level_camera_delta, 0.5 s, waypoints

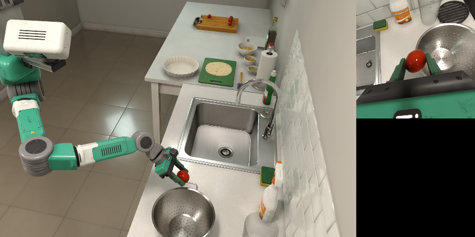R 36 935 741, 68 72 -15, -23 1 -97, 50. Base. Camera 1133, 1 65 76, 100 -2 0

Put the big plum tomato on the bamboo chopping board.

R500497520498494496498
